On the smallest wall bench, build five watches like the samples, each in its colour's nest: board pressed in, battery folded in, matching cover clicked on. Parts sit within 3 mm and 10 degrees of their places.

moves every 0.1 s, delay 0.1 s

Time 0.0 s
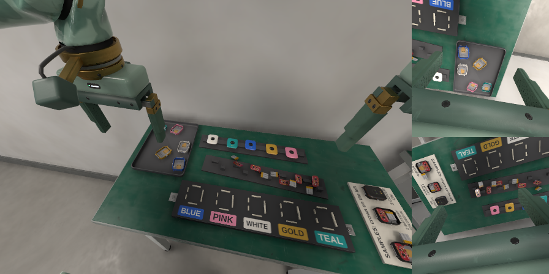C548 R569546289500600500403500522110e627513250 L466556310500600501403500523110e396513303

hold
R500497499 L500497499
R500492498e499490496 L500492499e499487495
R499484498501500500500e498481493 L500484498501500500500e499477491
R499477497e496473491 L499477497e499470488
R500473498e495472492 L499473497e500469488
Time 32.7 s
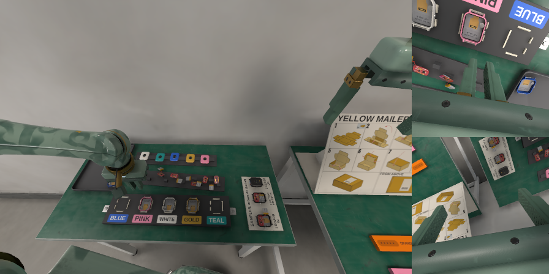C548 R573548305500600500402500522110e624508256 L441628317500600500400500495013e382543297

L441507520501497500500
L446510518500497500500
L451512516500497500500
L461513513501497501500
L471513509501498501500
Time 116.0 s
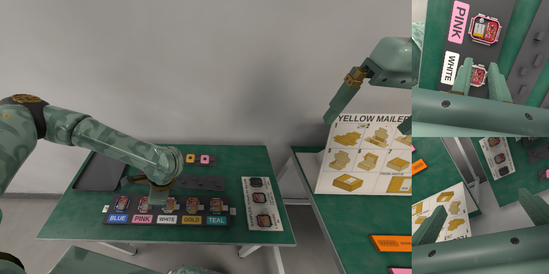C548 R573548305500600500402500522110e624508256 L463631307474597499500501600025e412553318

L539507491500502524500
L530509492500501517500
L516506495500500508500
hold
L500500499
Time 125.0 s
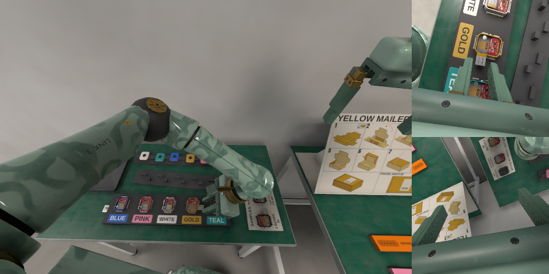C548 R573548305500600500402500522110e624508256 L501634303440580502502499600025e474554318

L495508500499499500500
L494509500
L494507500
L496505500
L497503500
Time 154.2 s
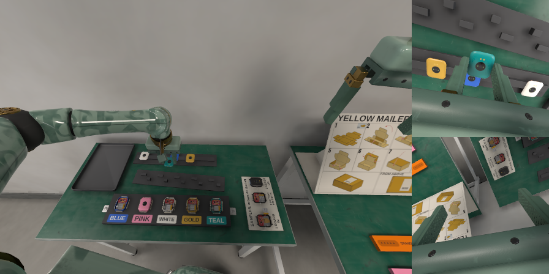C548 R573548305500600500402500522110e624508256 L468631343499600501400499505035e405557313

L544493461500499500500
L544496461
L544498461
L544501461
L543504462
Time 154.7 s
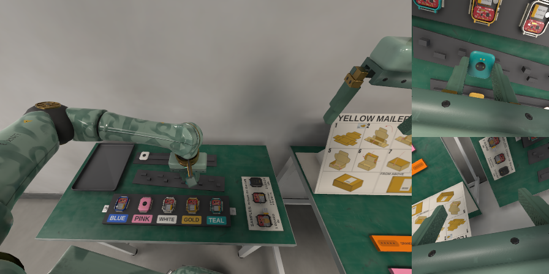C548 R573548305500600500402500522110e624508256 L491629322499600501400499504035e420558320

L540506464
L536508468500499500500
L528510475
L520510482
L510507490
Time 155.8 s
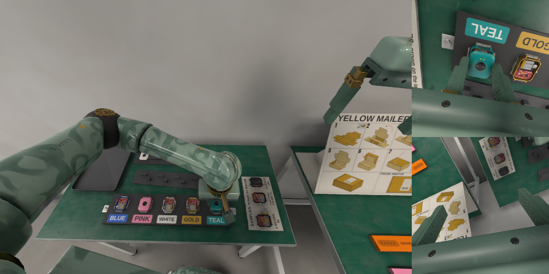C548 R573548305500600500402500522110e624508256 L511635305499600502400499504035e444565322

L500506500
L500505500
L500503500
hold
L500500500500501500510
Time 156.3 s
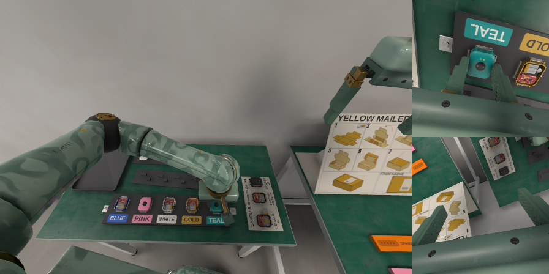C548 R573548305500600500402500522110e624508256 L511638305499600502400499504035e444567321

L500500499500501500507
hold
hold
L499499500
L499496500
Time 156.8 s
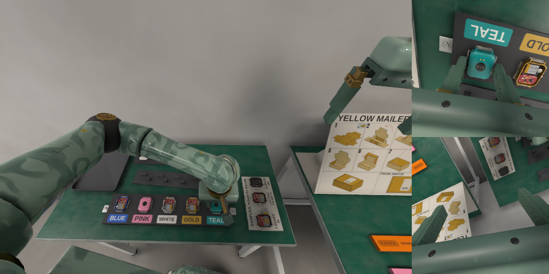C548 R573548305500600500402500522110e624508256 L511638305499600502400499505042e444567321

L500492500
L500492500499500500500
L500494499
hold
hold
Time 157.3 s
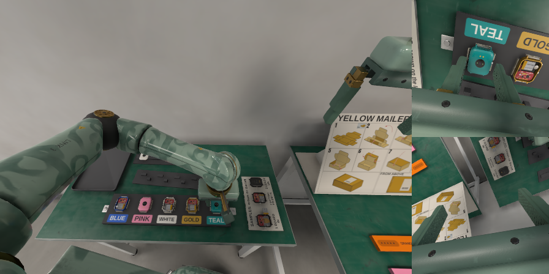C548 R573548305500600500402500522110e624508256 L511636305499600501400499505042e443565321

hold
L500500500500500500460
L500500500500500500460
L500500500500500500476
hold
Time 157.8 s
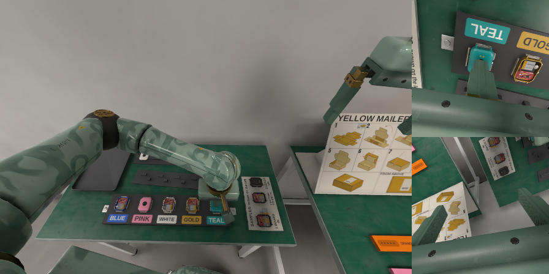C548 R573548305500600500402500522110e624508256 L511636305499600501400499505000e443565321

L500501499
L500504499
L500506500
L499505500
L499504500
L499504499
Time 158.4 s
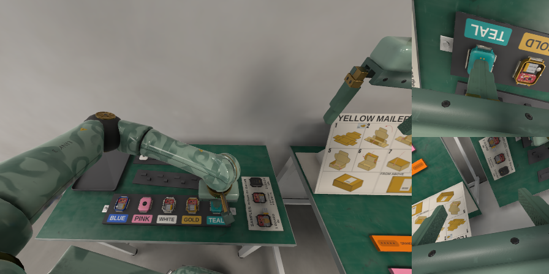C548 R573548305500600500402500522110e624508256 L511637305499600501400499505000e444566321

L499506499
L499507499
L499509499
L500509500
L499510500
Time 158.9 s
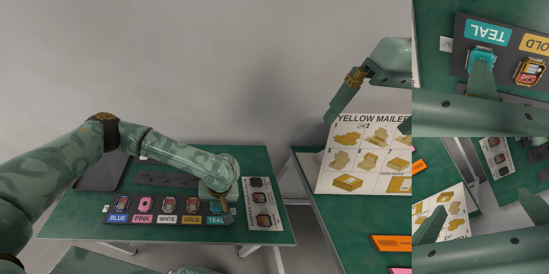C548 R573548305500600500402500522110e624508256 L511638305500600501400500505000e444567321

hold
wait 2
L499505500
L499500500
L499495500
L498490501
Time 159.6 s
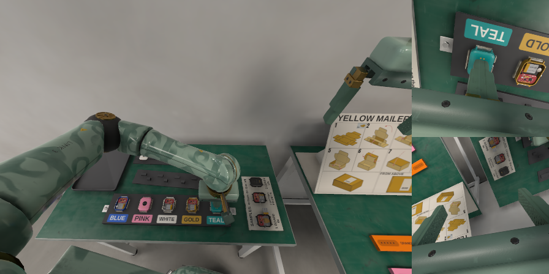C548 R573548305500600500402500522110e624508256 L511638305499600501400499505000e444566321

L495485508
L491484518500500500540
L485485530500500500540
L480486540500500500540
L475490547500500500511
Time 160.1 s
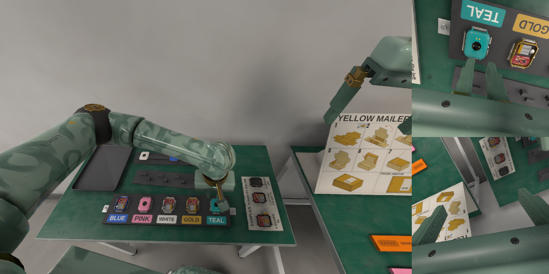C548 R573547305500600500402500522110e624508256 L508632310499600501400499505019e438561323

L473493552
L472499554500501500500
L473503554
L474509549
L477512544
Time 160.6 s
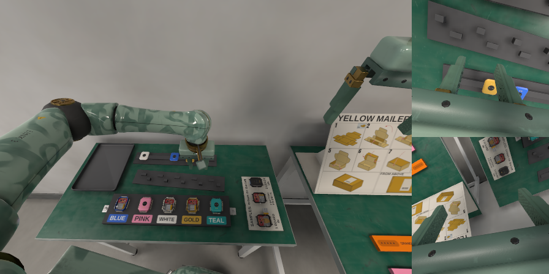C548 R573548305500600500402500522110e624508256 L494628339500600500400500506045e426558322

L482514534
L487514525
L493510513
hold
L500500500
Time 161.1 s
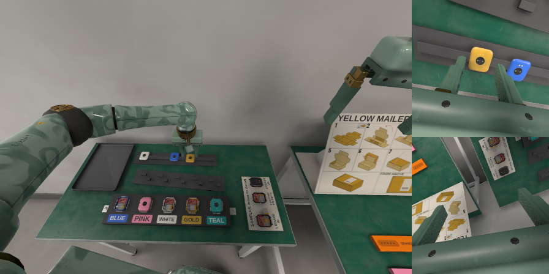C548 R573548305500600500402500522110e624508256 L486635355500600500400500506045e426561321

hold
L500501499
L500505499
L501509499
L501511500
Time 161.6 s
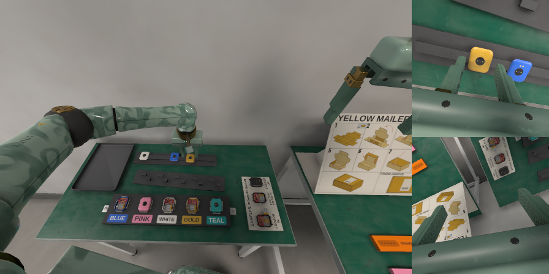C548 R573548305500600500402500522110e624508256 L486636355500600500400500505045e426562321

L500510500
L500507500501500500500
L500505499
L500503499
hold
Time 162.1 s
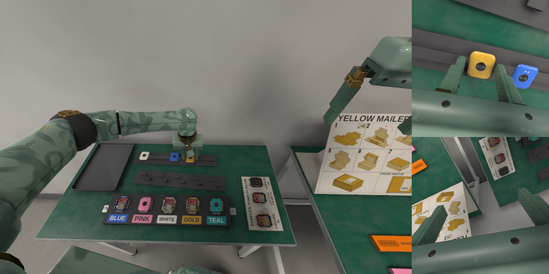C548 R573548305500600500402500522110e624508256 L486640355500600501400500506045e427564320

hold
L500501499500500500487
hold
L500501499
hold
L500501499500500500495
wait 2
L500496499
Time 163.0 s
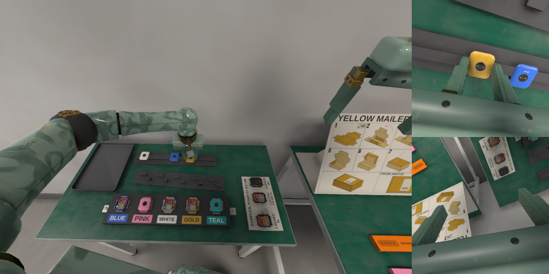C548 R573548305500600500402500522110e624508256 L486640355499600501400499506035e427564320

L500491498
L500486491
L502484481
L503484470
L504485460
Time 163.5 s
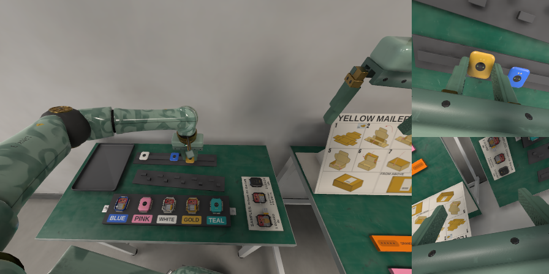C548 R573548305500600500402500522110e624508256 L486635350499600502400499506035e424562320

L505487453
L505489448499499500500
L505495445
L505499445
L506504448500499501500
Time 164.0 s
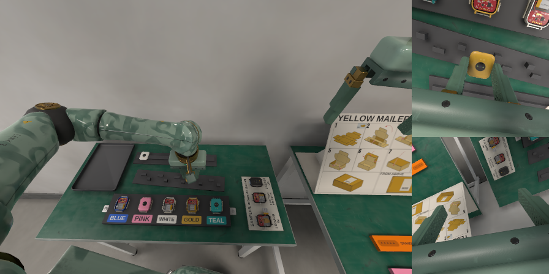C548 R573548305500600500402500522110e624508256 L489630325499600502400499505035e419559320

L505507455e508512498
L504510464e507514497
L503511473
L501507486
hold
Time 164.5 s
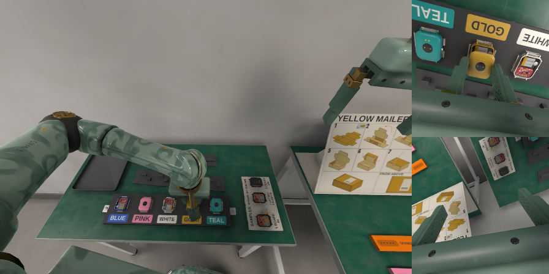C548 R573548305500600500402500522110e624508256 L491635306499600502400498504035e423564319

hold
L500500500
hold
L500503500500500499500
L500505500
L499506500
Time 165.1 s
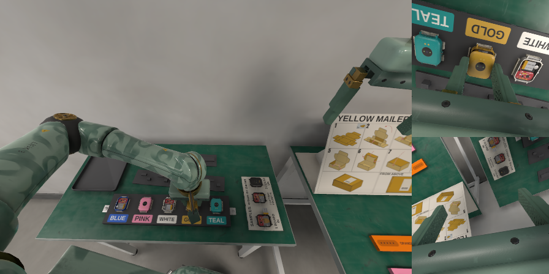C548 R573548305500600500402500522110e624508256 L491636305499600502400499504035e423565318

L500506500
L500505499
L500503499
hold
L500500500500500500510
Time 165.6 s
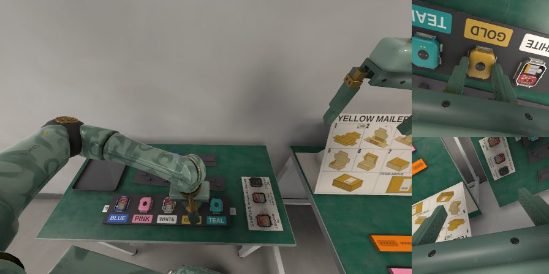C548 R573548305500600500402500522110e624508256 L491638305499600502400499504035e423567318

L500500500500500500507
hold
hold
L500499499
L500496499
L500492500
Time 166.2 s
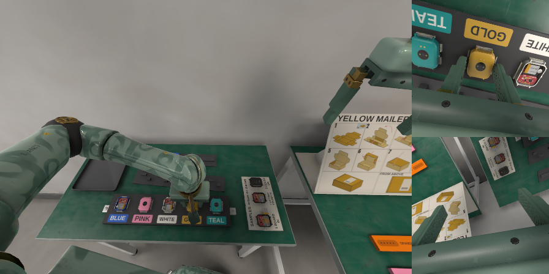C548 R573548305500600500402500522110e624508256 L491639306499600502400499504042e423567318

L500492500499500500500
L500494499
hold
hold
hold
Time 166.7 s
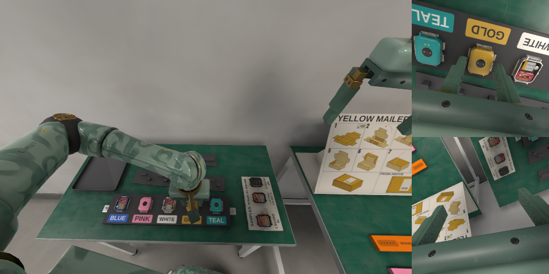C548 R573548305500600500402500522110e624508256 L491636305500600501400499504042e423565318

L499500500500500500460
L499500500500500500460
L500499500500500500467
hold
L500501500
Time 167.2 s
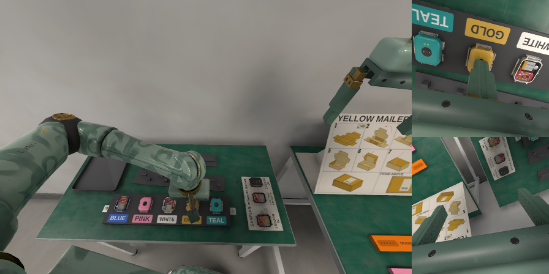C548 R573548305500600500402500522110e624508256 L491636305499600501400499504000e422565318

L500505499
L500507499
L500505499
L500504500
L500504499
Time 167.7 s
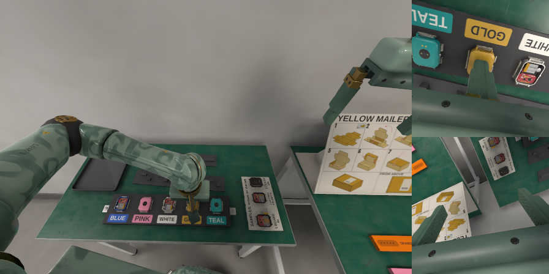C548 R573548305500600500402500522110e624508256 L491638305499600501400499504000e423566318

L499506499
L499507499
L499509499
L499510499
L499510499
hold
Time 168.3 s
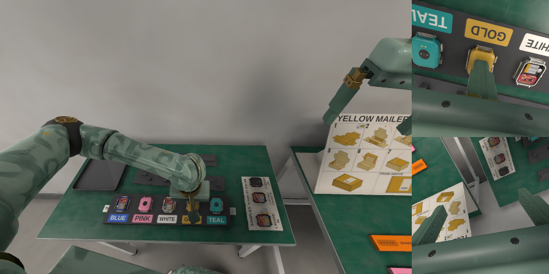C548 R573548305500600500402500522110e624509257 L491638306500600501400500504000e423567318

hold
L499504499
L499499499
L499495499
L499490501
L496485509
